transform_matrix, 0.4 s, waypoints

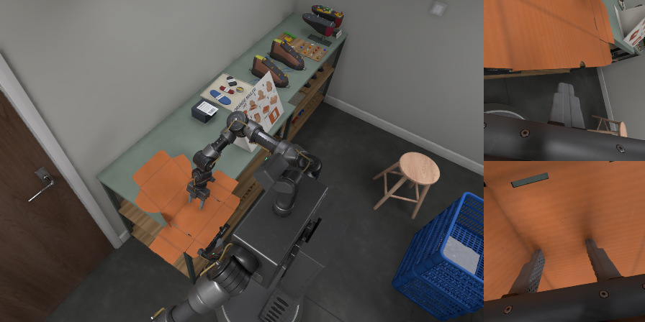R 489 -29 17, -1 31 -95, -100 -4 0, 58. L 270 53 -1, 46 -75 -49, -39 -66 64, 0. Base. Camera -88 520 1443, 31 -52 -80, -81 -58 6
right matrix: 0.038 -0.999 -0.008 0.489 -0.951 -0.039 0.308 -0.029 -0.308 -0.004 -0.951 0.017; gripper: 0.058
left matrix: 0.799 -0.392 0.455 0.270 0.103 -0.657 -0.746 0.053 0.592 0.643 -0.485 -0.001; gripper: 0.000
base: 0.000 0.000 0.000

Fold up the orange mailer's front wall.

right matrix: 0.040 -0.999 -0.002 0.489 -0.952 -0.039 0.305 -0.030 -0.305 -0.011 -0.952 0.005
left matrix: 0.858 -0.275 0.434 0.312 0.142 -0.685 -0.715 0.033 0.494 0.674 -0.549 0.021
